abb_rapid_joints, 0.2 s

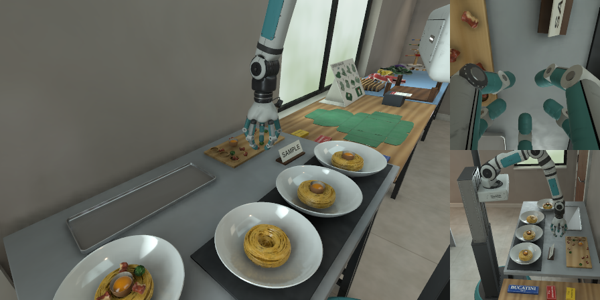R joints 16 60 103 0 17 -131, 520 -128 91, -1 0 -100, -43 90 0, 48, tips 0 -32 146, 31 -10 146, 19 26 146, -19 26 147, -31 -10 147. Torso joints 969. Base. Camera 201 557 456, 51 -73 -46, -83 -56 -3
MoveAbsJ [15.6,60.4,103.2,-0.1,16.6,-130.8], vmax, fine, tool0;
g_MoveTo 48.1;
Set_thumb [0.0,-32.1,146.4];
Set_index [31.0,-10.3,146.5];
Set_middle [18.7,26.0,146.4];
Set_ring [-18.7,26.0,146.8];
Set_little [-30.7,-10.3,146.6];
Set_torso [968.9];
Set_base [0.0,0.0,0.0];

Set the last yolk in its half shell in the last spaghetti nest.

MoveAbsJ [16.5,64.6,91.2,-0.2,24.1,-128.6], vmax, fine, tool0;
g_MoveTo 48.2;
Set_thumb [0.0,-32.2,146.4];
Set_index [31.1,-10.4,146.4];
Set_middle [18.9,26.4,146.3];
Set_ring [-18.4,25.8,147.0];
Set_little [-30.4,-9.9,145.8];
Set_base [0.0,-0.1,0.0];
